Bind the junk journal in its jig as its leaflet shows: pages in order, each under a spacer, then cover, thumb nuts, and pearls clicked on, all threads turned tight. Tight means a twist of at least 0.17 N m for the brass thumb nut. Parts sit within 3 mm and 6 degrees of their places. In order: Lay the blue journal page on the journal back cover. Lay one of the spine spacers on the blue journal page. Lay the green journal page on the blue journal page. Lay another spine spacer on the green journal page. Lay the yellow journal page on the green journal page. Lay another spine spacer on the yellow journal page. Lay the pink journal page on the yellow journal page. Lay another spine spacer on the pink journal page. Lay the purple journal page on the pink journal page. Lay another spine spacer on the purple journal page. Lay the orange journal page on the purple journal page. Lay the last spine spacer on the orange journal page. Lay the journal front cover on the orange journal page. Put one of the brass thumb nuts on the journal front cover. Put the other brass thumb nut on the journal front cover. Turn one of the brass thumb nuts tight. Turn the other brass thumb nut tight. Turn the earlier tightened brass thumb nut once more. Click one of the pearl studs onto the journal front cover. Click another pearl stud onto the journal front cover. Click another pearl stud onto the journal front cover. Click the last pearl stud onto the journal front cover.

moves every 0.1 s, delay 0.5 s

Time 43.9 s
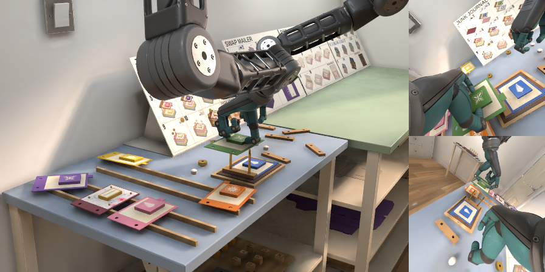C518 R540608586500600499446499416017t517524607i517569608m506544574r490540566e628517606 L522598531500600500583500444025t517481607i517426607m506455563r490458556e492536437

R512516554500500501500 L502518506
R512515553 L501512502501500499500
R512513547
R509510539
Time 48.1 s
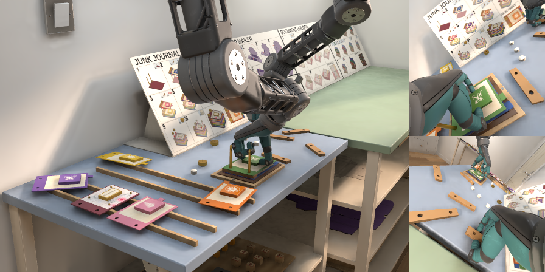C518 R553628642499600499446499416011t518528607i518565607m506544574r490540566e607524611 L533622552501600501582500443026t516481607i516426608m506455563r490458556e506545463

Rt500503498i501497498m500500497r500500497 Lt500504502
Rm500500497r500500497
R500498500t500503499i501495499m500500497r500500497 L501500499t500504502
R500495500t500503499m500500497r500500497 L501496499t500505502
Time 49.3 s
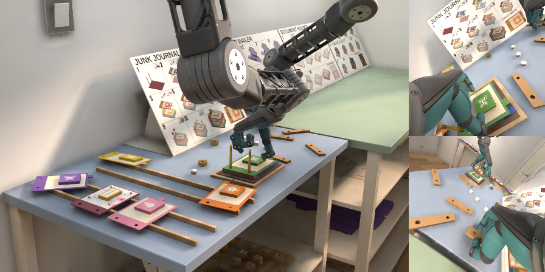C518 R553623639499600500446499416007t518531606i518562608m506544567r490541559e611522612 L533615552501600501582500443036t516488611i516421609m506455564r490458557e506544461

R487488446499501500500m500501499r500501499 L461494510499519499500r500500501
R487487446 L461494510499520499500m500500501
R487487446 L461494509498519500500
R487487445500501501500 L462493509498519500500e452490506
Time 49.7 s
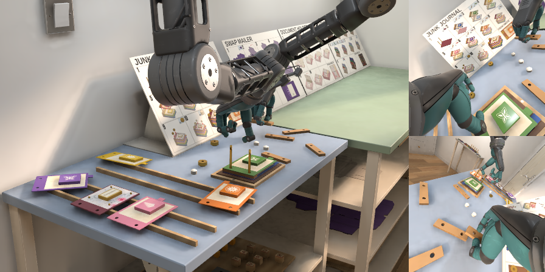C518 R548617621499600500446500416007t518531606i518562608m506544564r490542557e622518610 L520606555503600498567497426033t516486609i516420609m506457572r490460564e494545457

R487487446 L462494509498519500500
R487487445 L461494509498519500500
R487488446 L462494509498519499500
R487488446499501500500 L462494509497519499500
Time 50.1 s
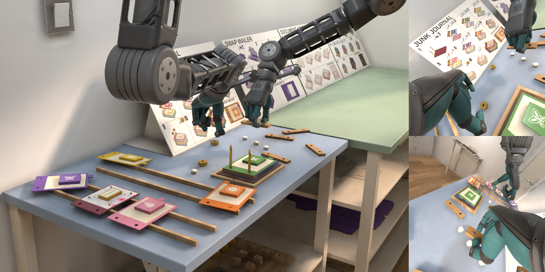C518 R543612599500600500445500417007t518531607i518562608m506545563r490543556e627517607 L505603559503600495544495410033t515486609i516420609m506457574r490460566e477543456

R486487446 L462494509497519500500
R487487446 L462494509498519500500
R487488446 L462495508498519500500
R487489447500501500500 L462496508498519501500
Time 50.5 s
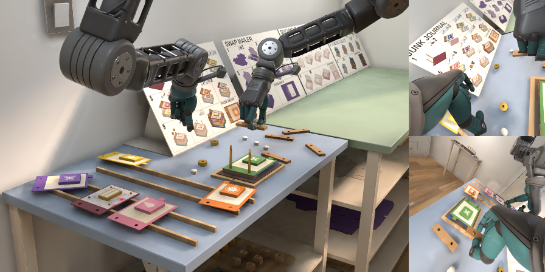C518 R537607576499600500444500417007t518531607i518562608m506545563r490543555e629518604 L489600562500600492519492402033t515486609i516420609m506456574r490460566e458539459

R489495453 L462499509498519501500
R492504464 L462504508498519501500
R495510478 L466517505498517500500
R497510490 L474534500499512500500
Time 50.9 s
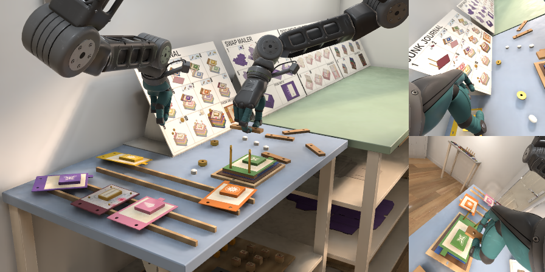C518 R532602554499600499443499418007t518531607i518562608m506545563r490543555e627525597 L474598566498599489491489401033t515486609i516420609m506456574r490460566e442531463

R500507497 L485543497499507500500
R501504500 L492542495
L496533497
L498523496
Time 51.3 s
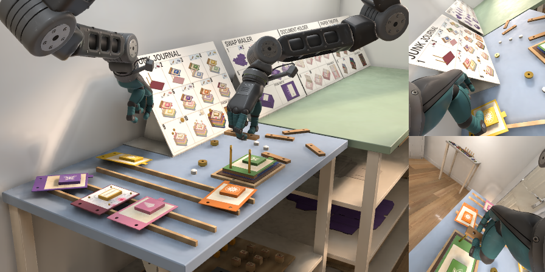C518 R527601537499600499443499418007t518531607i518562608m506545563r490543555e622533588 L458598570492599487465486407033t515486609i516420609m506456574r490460566e431522469

L500513498
hold
L500502499
hold
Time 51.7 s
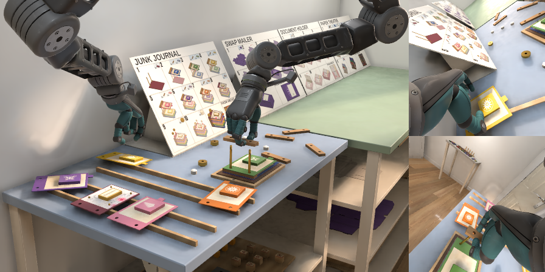C518 R527604535499600499443499418007t518531607i518562608m506545563r490543555e621534586 L452614569492599487457485411033t515486609i516420609m506456574r490460566e431524474

hold
R500503500
R499507500
R499507500
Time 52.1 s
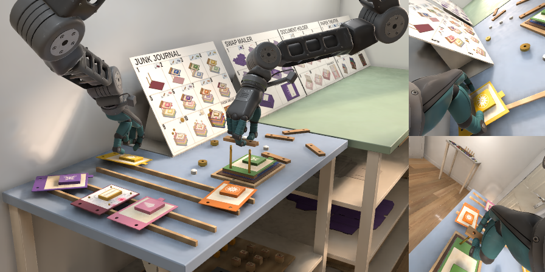C518 R527604535499600499443499418007t518531607i518562608m506545563r490543555e621534586 L452619568492599487457485411033t515486609i516420609m506456574r490460566e433526475

R499505500
R500504500
R500504500
R500503500
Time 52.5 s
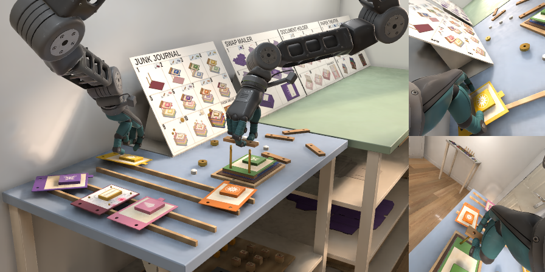C518 R527604535499600499443499418007t518531607i518562608m506545563r490543555e621534586 L452619568491599487457485411033t515486609i516420609m506456574r490460566e433526475

R500502500
hold
hold
R500500500
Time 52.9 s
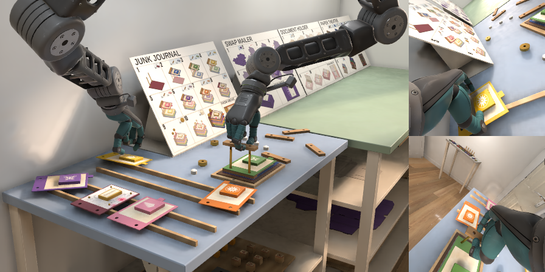C518 R527607535499600499443499418007t518531607i518562608m506545563r490543555e620535586 L452619568491599487457485411033t515486609i516420609m506456574r490460566e433526475

hold
R500502500
R500509500 L499504500
R500517500 L499508499501500500500
R500521500 L499507499
R500522500 L500504499
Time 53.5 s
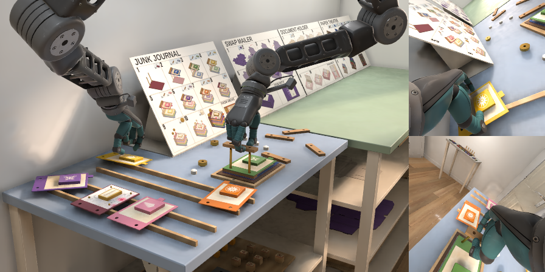C518 R527607535499600499443499418007t518531607i518562608m506545563r490543555e620535586 L452619568491599487457485411033t515486609i516420609m506456574r490460566e433526475

R500522500 L500504500
R500521500 L500506500
R500515500 L500506499
R500508500 L499504500
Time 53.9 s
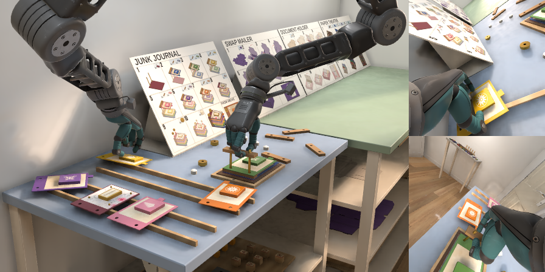C518 R527612536499600499443499418007t518531607i518562608m506545563r490543555e619535585 L452621568492599488457485411033t515486609i516420609m506456574r490460566e434526475

R500503500 L499502500
Li500501500
L499502499
hold
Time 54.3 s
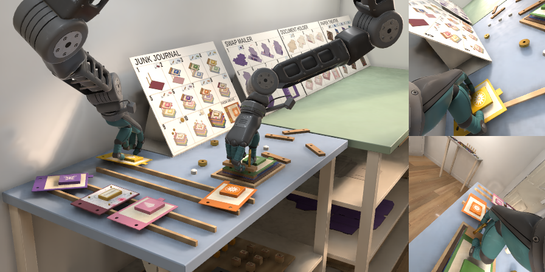C518 R527621535499600499443499418007t518531607i518562608m506545563r490543555e617537584 L452623568492599488457485411033t515486609i516420609m506456574r490460566e434527475

Rt500502499i500495498 Lt501496498i501505498
Rt500501500i500498500 Lt501495498
Rt500499500i500501500
Rt500497500i500503500 Lt501495500i500501500
Rt500495500i500505500 Lt500499500i500501500
Rt499493501i499507500m500499505r500498504 Lt500497499i500504499m500500498r500499499
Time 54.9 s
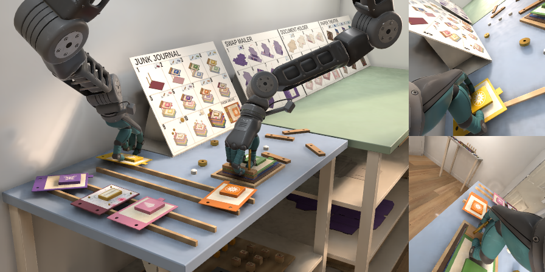C518 R527622535499600499443499418007t518531607i518562608m506545563r490543555e616538583 L451624568492599488457486411032t516486608i516421609m506456574r490460566e435527476

Rt499493501i499505500m500498507r500499505 Lt500496499i501505499m500500497r500500497
Rt498495500m500499509r500500506 Lm500500497
Rt499496499m500500506r500499506 L501499501i501505499m500500497r500500497
R501496502m500501504 L501496502t500495499m500500497r500500497
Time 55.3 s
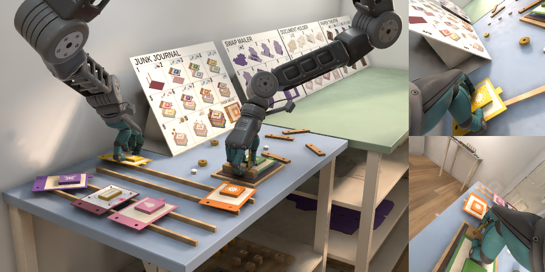C518 R527622535499600499443499418009t518529607i518563608m506545563r490543555e616538583 L451624568491599488457485411026t517482607i517425607m506456574r490460566e435527476

R501490503t499496500r500498504 L501491502m500500497
R500481502 L501482503m500500497r500500497
R499472500t500502501m500500501r500500501 L502475503
R500461501t501504500 L503465505m500500497r500499497
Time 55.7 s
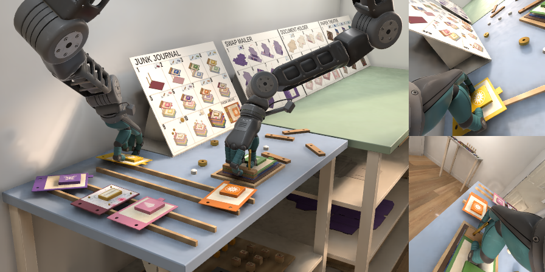C518 R527622535499600499443499418016t517524607i517569608m506543570r490542560e616538583 L451624567491599488457485411025t516481606i517426607m506456572r490460563e435527476

R503456506500498500500 L504458506
R511463520500494500500 L505451507m500500497r500499498
R519476535500490500500 L508449506500499500500
R525492546500488500500 L518456503500493499500e493491493
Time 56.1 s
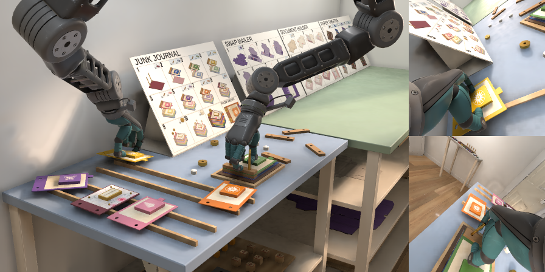C518 R527618536499600500443499418020t516521606i517569608m506544574r490540566e618537584 L452621568491599488457485411024t516480606i517426607m506456568r490460560e434526475

R527503549500487500500 L528467499501487499500t501496499m500499499r500498499
R527510549500486499500 L535483493501484499500
R527510549500486499500 L538494492502482499500
R526510550500487500500 L538502492502481499500
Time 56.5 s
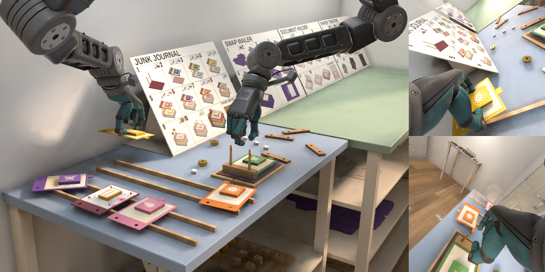C518 R528602539499600499446499416017t517525606i517569608m506544574r490540566e622532590 L453604570491599488457485411024t516480606i517426608m506456565r490459557e430522472

R527510550500487500500 L538504492502481499500
R527511549500486499500 L537505491502481499500
R526511549500486499500 L536505491502481500500
R527510549500486500500 L537506490502481500500
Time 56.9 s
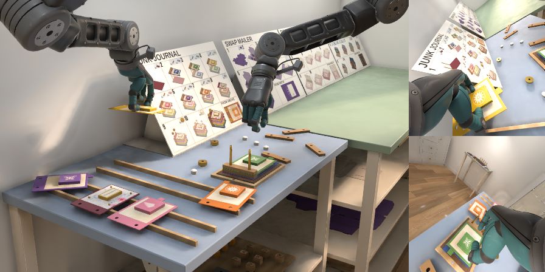C518 R539601558499600500462499408017t517525606i517569608m506544574r490540566e627521602 L463590569494599488471487405025t517481606i517426608m506456563r490457556e430521468

R527510549500486500500 L538505491502481500500
R527510549501486500500 L537505491502481500500
R526510549501487500500 L537504491502481501500e539517495
R526510550500487500500 L537505490502481501500
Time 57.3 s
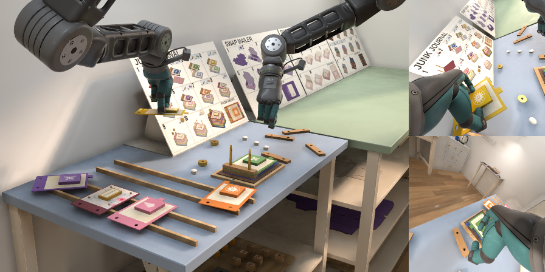C518 R550606578499600499480499402017t517525606i517569608m506544574r490540566e629513609 L478591566498599490497490401025t517481606i517426608m506455563r490457556e440529464

R526510550500486499500 L537505491502481501500
R526511549501486499500 L537506491502482501500
R526512547501487500500 L538505491502482501500
R522515539501489500500 L538506490502481501500
